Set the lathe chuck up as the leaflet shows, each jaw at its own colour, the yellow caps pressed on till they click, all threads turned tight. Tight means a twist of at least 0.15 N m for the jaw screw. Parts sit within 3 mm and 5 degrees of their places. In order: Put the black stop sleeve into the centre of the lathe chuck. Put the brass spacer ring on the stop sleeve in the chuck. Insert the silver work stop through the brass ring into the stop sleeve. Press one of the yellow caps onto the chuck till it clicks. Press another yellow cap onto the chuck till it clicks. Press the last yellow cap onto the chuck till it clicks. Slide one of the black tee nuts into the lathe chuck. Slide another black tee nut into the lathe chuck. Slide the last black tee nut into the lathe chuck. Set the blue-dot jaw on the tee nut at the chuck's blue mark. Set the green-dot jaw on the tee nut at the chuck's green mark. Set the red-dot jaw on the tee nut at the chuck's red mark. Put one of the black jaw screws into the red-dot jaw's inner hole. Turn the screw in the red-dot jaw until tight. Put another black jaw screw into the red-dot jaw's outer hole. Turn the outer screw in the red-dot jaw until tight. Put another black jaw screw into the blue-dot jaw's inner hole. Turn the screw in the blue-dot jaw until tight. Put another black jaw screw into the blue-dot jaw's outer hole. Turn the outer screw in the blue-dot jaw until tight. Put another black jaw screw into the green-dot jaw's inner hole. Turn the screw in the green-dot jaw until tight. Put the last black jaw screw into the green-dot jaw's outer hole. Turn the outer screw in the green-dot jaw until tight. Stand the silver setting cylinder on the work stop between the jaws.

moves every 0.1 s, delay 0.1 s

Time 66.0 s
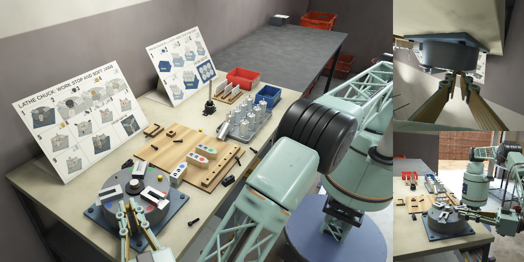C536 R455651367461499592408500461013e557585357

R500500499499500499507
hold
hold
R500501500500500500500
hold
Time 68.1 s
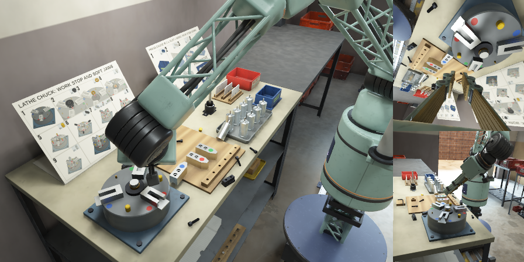C536 R473635406504577563400497510023e558510405

R521499554485541501500
R520500554487542503500
R519500554488542505500
R520499554489541507500
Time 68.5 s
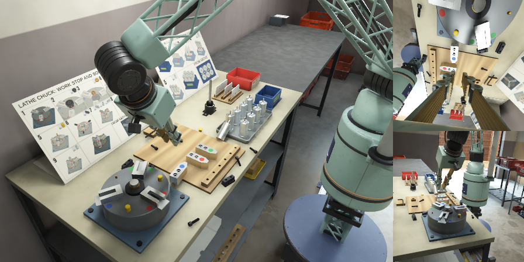C536 R482635428527589538422498562023e555500430

R520499553490541508500
R520499553492540509500
R519500553494540510500
R518502549496540510500
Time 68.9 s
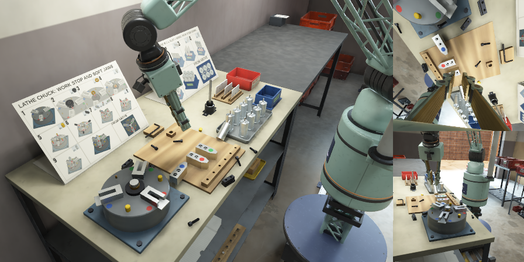C536 R490635450528595510469499595023e562487455

R516504545498540510500
R514507540500540509500
R514508536501540508500
R512512531502540506500
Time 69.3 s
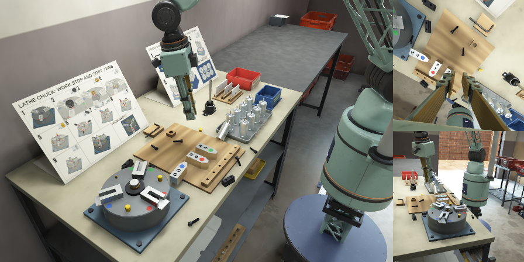C536 R496638467517598495528500596023e572478471

R510513528503540505500
R508516525504539504500
R508516523504539503500
R508517522505540503500
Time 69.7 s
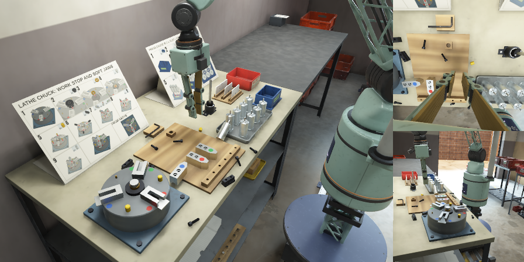C536 R500644478507599492576500565023e576475479

R508517522505540502500
R509517521505539502500
R508517521505538501500
R508519519505536500500
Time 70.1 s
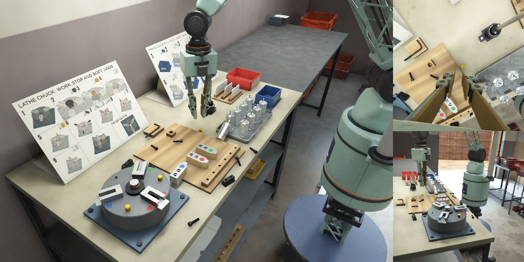C536 R503652487500600495599500512023e576475482

R506523518505532500500
R504523511504520500500
R502519504502508500500
R500512500
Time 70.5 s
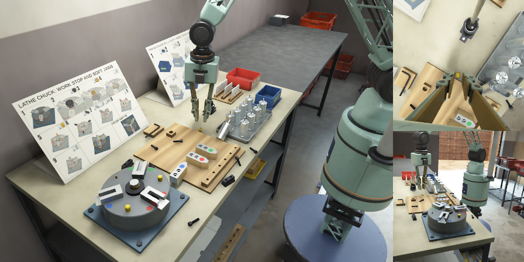C536 R505661492500600499598500481023e571479484

R500505500501500500500
hold
hold
hold
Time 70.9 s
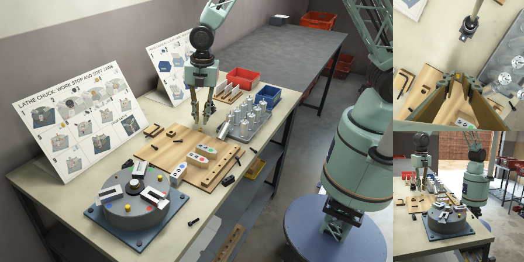C536 R505662492500600500598500480023e571479484

R500507500
R500514500
R499517500
R500515500
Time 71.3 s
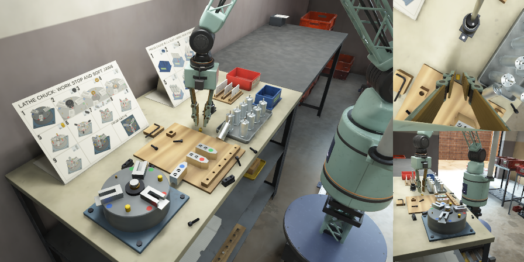C536 R505666492500600500598500481023e567482484

R500513500
R500512500
R500507500
hold
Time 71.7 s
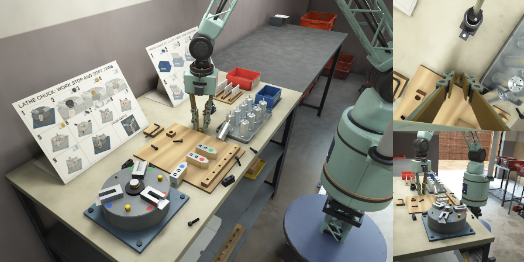C536 R505671492500600500598500481023e564485485

hold
R500500500500500500477
R500500500
hold
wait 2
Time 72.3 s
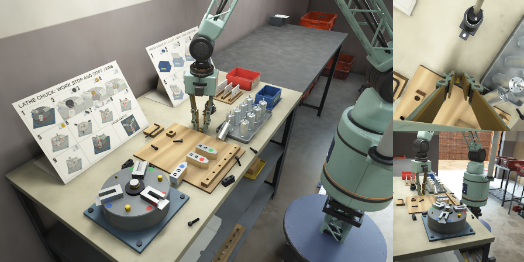C536 R505671492500600500598500481023e564485485

hold
hold
hold
R500499500
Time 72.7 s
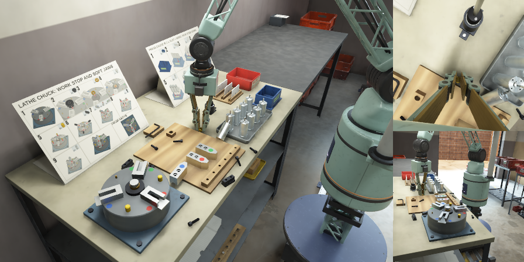C536 R505671492500600500598500481013e564485485

R500492500
R498483498
R493477490
R486480481
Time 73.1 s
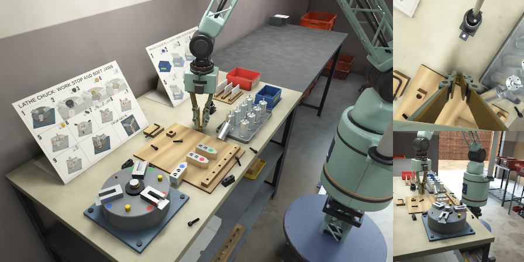C536 R505666492500600500598500481013e568481483

R483491477
R484504478
R490513487
R496512495
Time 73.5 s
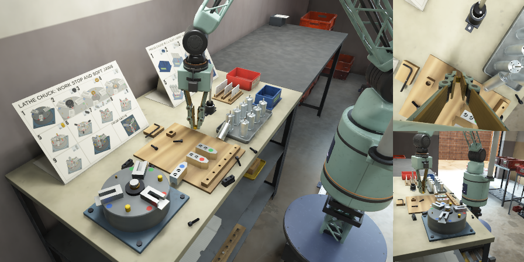C536 R498664483501600501598499481013e565484478

R500508500
hold
hold
hold
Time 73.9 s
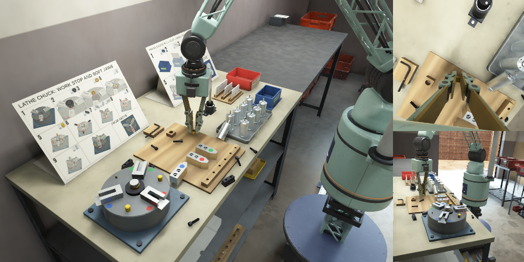C536 R498667483500600500598500481013e564484478

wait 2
R500502499
R500503499
R500504500
R500504500
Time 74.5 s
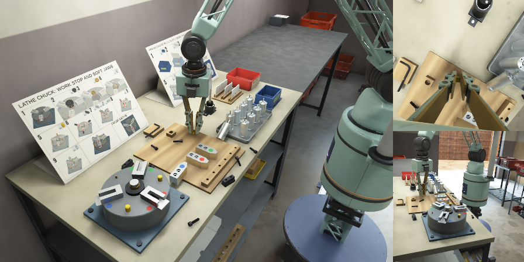C536 R498668482500600500598500481013e563485478

R500504500
R500504500
R500500500
hold
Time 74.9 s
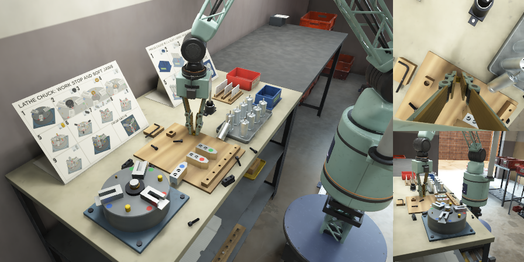C536 R498669482500600500598500481013e563486478

hold
hold
hold
hold
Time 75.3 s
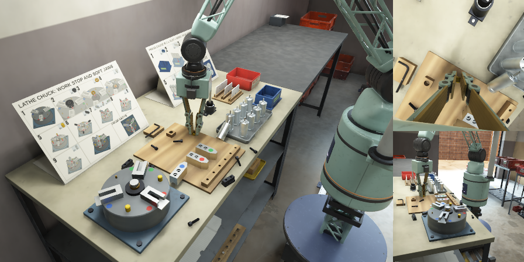C536 R498669482500600500598500481013e563485478

R500500500500500500510
hold
hold
hold
hold
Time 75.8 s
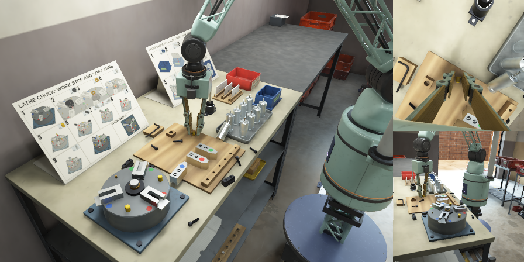C536 R498669482500600500598500481023e563485478

hold
R499489498
R499477495502500500497
R498467486505500499500
R496469480508500498500
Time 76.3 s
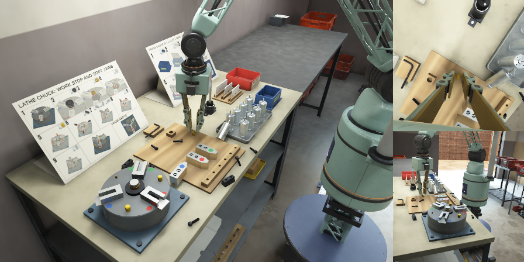C536 R498660480500600502598500481023e568481475

R496487484507500498500
R498506493
R500513500
hold
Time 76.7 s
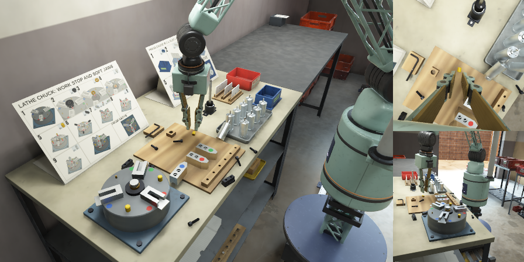C536 R496659476502600509598500481020e567481469

hold
hold
hold
hold
R499508500500503500500
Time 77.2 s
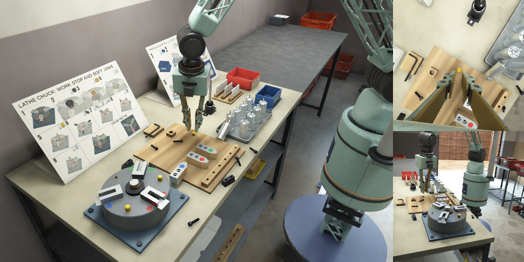C536 R497659476502600509598500481020e567481469

R499515500500506500500
R499519500500506500500
R500516500500504500500
R500513500
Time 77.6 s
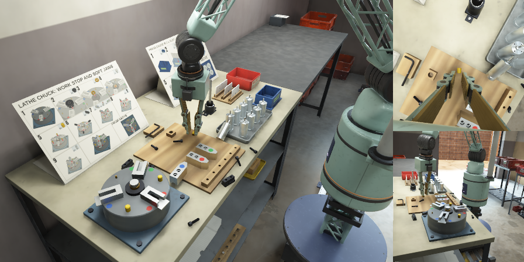C536 R496665476503600508596500474020e563485469

R500511500
R500506500
R500503500500500501480
hold
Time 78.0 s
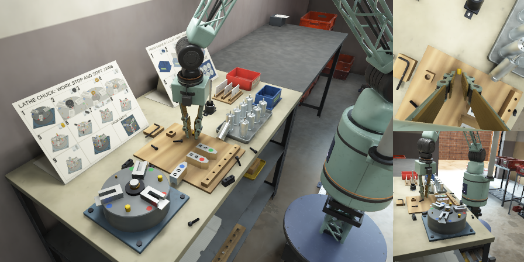C536 R496669476503600508596500473020e561487469

hold
hold
hold
hold
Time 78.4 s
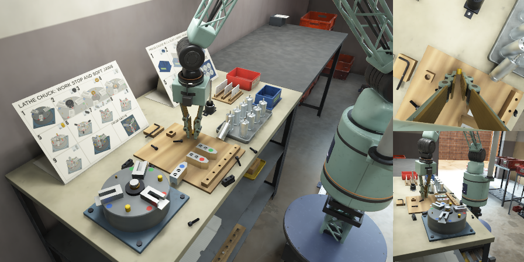C536 R496669476502600508596500473013e561487469

R500498500
R499488499
R498476498498500500500
R492464490492500502500
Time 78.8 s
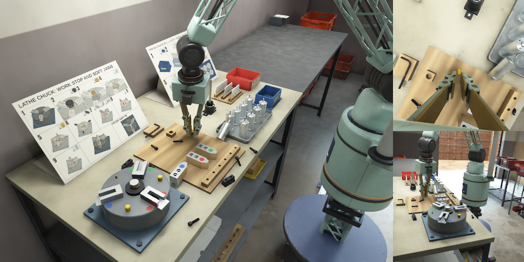C536 R496664475502600508596501473013e564484470

R486459483485500503500
R482460477480500504500
R479463474477500505500
R476469472475500506500
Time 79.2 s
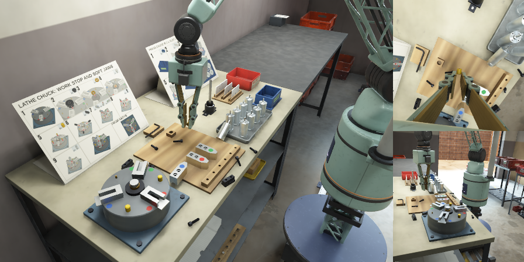C536 R489648467496599486596500473013e573477475

R474473469474499507500
R470480465473499508500
R467486460472500508500
R463492457470500508500
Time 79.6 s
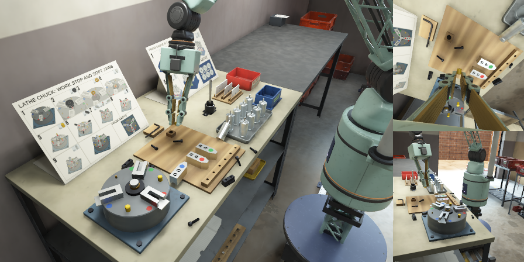C536 R478639452488589455596499474013e570479481

R460496453468500509500
R456498450467501510500
R455499449466501511500
R456500450466501511500
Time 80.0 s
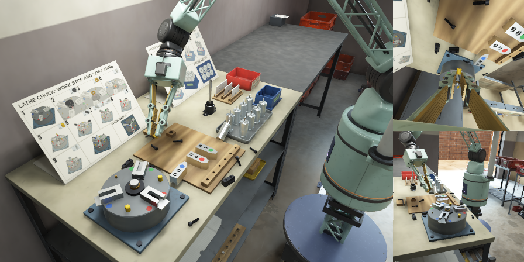C536 R461637432482563424597498475013e554495486

R460503454468502510500
R465506458471502509500
R468510462473502508500
R470515465475502507500
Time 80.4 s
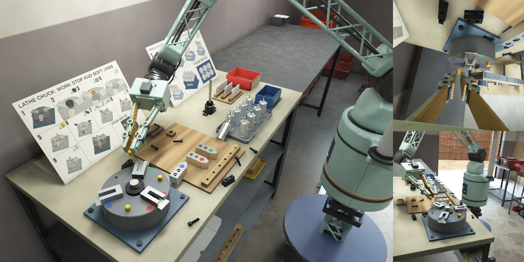C536 R446639413477529407597499476013e535519485

R476519472479502506500
R487521484487502504500
R495518495
R500510500498502501500
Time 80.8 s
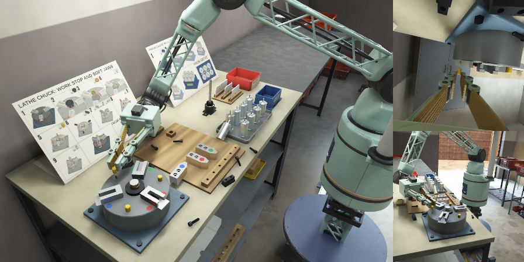C536 R440646406476509403597500476013e524539482

hold
hold
hold
hold
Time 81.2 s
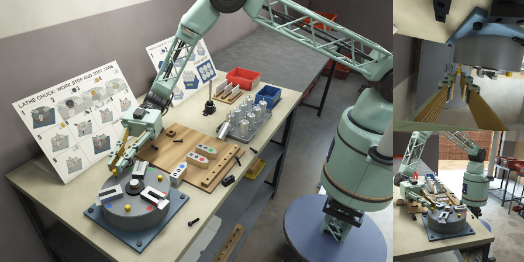C536 R440647406475509404597500475013e523540482

R500501499
R500503499
R500505499
R500505500
R500505500
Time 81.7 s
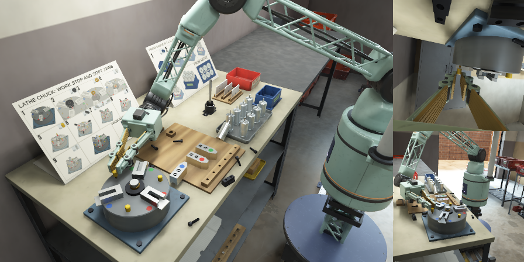C536 R440648406475509404597500475013e523541482

R500505500
R499506500
R499506500
R499506500
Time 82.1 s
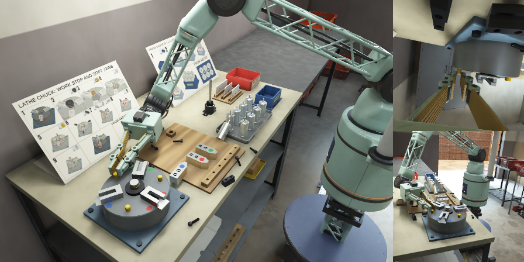C536 R440650406475508404597500475013e522543482

R500507500
R499500500500500500500
R499500499502500499500
hold
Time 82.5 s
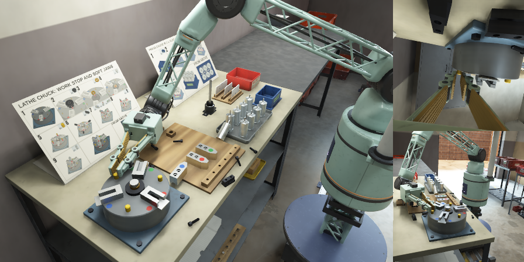C536 R440651406475508403597500475013e522543482

hold
hold
hold
R499500500500500500510
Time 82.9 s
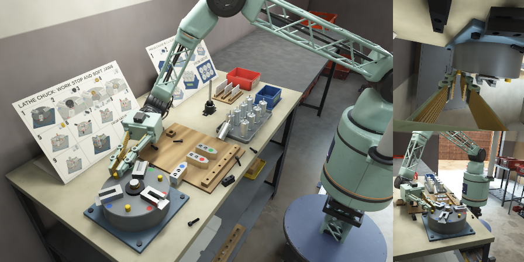C536 R440651406475509404597500475013e522543482

R500500500500501500507
hold
hold
hold
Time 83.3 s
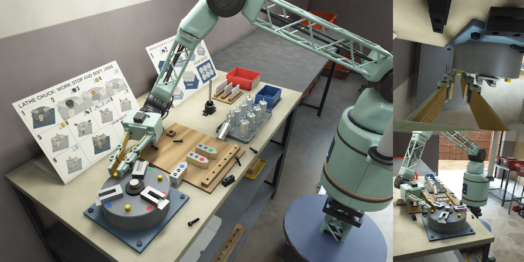C536 R440651406474509404597499474020e522542482

hold
R501490505502500500500
R502483510504500499504
R502484516513502496500
